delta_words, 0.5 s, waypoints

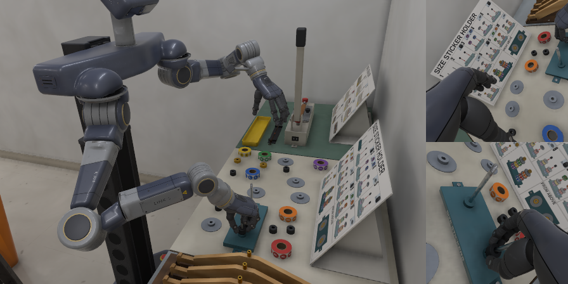R 51 654 744, 0 100 0, 94 0 34, 17, tips 14 29 124, 23 60 125, 6 61 125, -10 43 56, -22 41 51. L 161 439 1052, 0 100 0, -58 0 81, 96, tips 15 12 123, 21 -106 124, 4 -106 125, -13 -107 122, -28 -104 102. Base. Camera 697, -2 45 89, 100 5 0

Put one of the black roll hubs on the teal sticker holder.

R right 1 up 3 tipright 1 open 9t500495499i500505500m500505499r500500500l500500500 L right 0 B500500500
